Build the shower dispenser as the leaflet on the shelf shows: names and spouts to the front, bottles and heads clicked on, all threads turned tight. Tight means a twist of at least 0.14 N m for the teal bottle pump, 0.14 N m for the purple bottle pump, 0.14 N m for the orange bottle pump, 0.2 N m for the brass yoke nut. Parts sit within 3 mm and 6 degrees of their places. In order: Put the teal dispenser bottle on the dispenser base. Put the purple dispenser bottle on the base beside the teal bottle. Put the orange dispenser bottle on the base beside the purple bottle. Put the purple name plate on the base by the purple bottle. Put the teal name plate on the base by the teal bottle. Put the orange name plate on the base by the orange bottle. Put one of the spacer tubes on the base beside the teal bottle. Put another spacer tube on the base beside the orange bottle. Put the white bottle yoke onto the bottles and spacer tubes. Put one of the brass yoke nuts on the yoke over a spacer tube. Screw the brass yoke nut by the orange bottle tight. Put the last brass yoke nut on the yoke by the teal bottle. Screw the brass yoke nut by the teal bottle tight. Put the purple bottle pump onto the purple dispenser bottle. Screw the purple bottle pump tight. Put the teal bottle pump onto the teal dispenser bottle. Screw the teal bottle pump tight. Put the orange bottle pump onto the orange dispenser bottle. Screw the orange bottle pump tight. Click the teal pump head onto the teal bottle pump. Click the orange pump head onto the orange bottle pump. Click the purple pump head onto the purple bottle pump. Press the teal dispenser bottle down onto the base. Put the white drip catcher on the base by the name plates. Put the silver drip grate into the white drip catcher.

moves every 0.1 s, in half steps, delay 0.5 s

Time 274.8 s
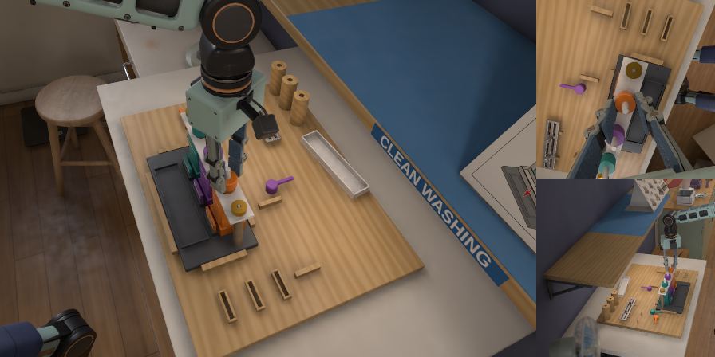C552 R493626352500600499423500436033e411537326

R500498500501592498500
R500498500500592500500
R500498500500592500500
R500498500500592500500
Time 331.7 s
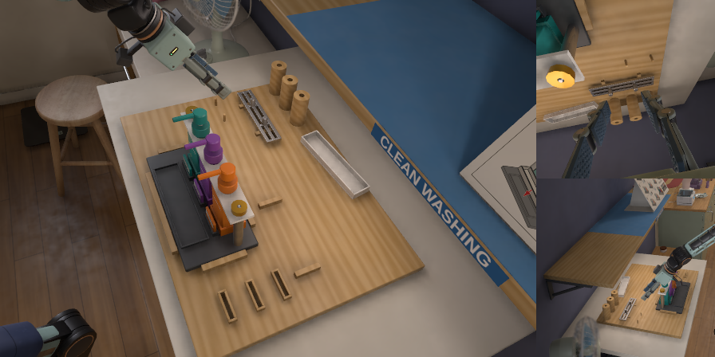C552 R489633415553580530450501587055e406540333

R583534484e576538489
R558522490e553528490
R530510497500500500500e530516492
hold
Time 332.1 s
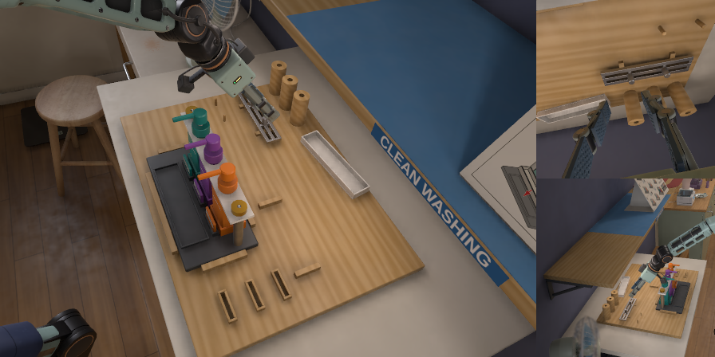C552 R518644411550581530448500586055e425549335

hold
hold
hold
R505510504500498500470
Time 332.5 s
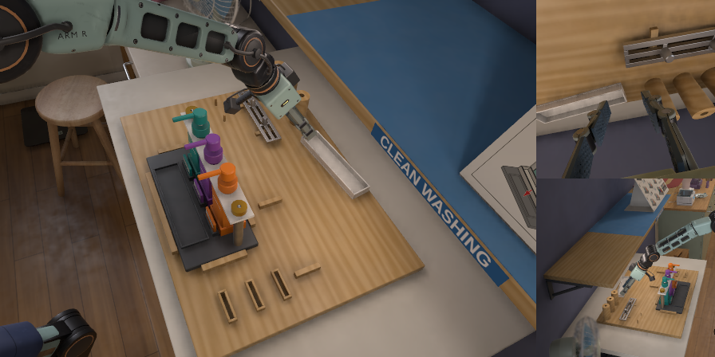C552 R531649408549582530448500585055e438556333

R512518508
R517528510501498498500
R516528512e522524504
R515526511
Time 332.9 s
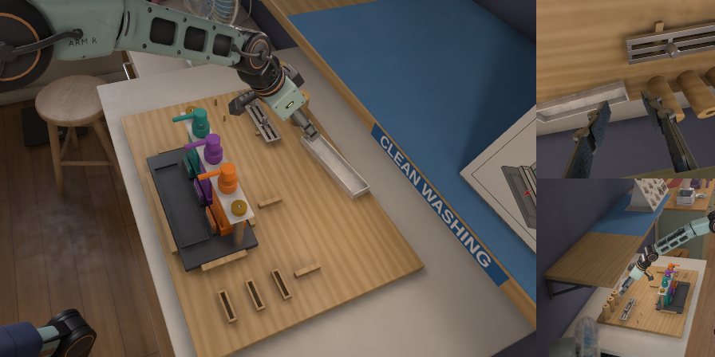C552 R531649408549582530448500585055e438556333

R512520508
R506510505
hold
R500500500
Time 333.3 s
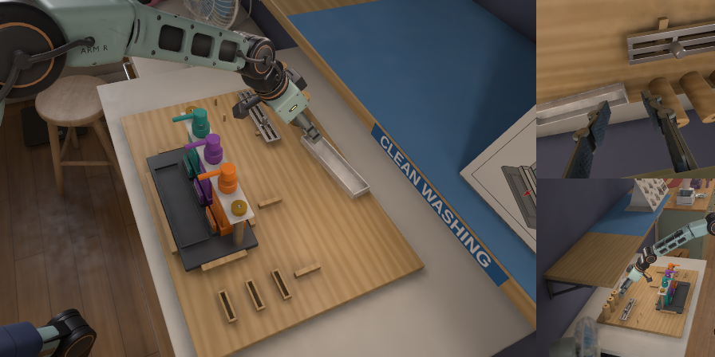C552 R534655411549581531447501585055e442560335

hold
hold
hold
R500500500500500500475
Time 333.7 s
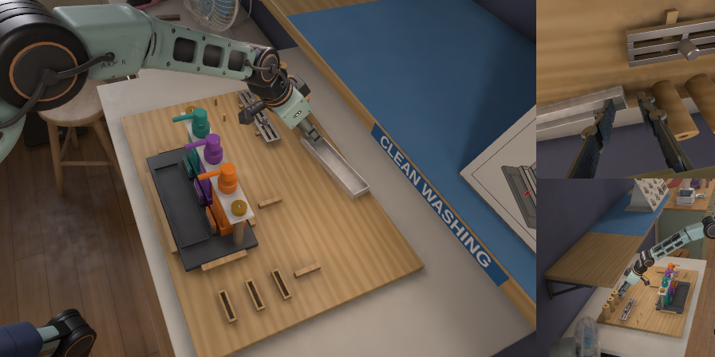C552 R536657412549581531447501585025e444563335

hold
hold
hold
hold
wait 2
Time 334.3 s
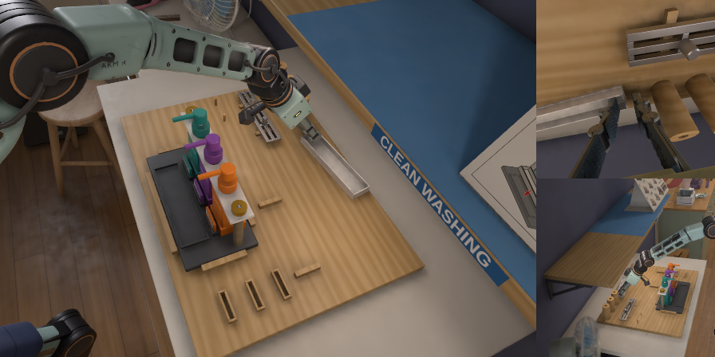C552 R536657412549581531447500585013e444563336

hold
R498494499
R497482501
R482470500
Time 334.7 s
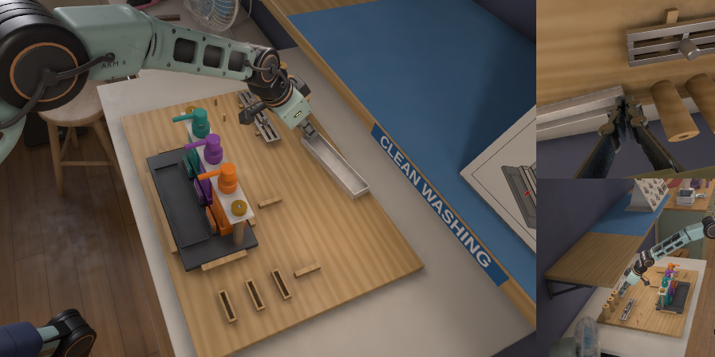C552 R536657412549581531447500585002e444563335

R458464500
R428458499
R406454498498502499500
R395448497497504501500
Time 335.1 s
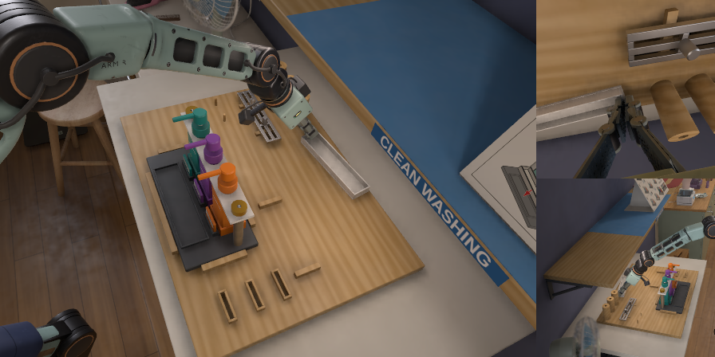C552 R536657412549581531447500585001e444562335

R394440499
R397434498499504502500
R400428497
R405424499497502501500
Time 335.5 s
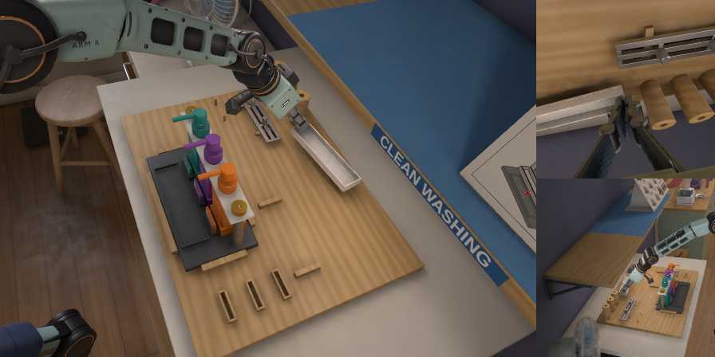C552 R524648412550581531447500585001e432551333

R410418499497502501500
R410420498499504502500
R410422493
R407436481
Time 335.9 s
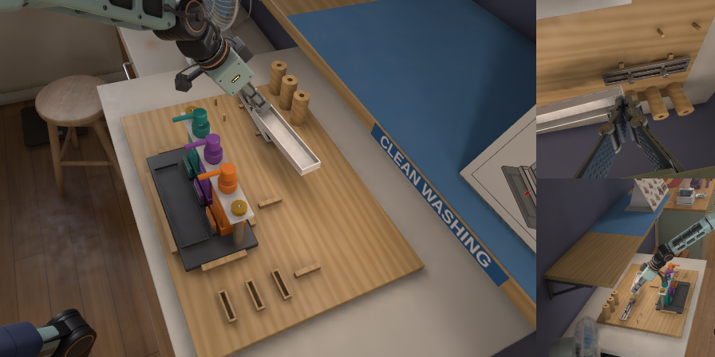C552 R502635411550581530449500586001e415539327

R403460461498502499500
R399480446498504499500
R401490438497504501500
R414504439
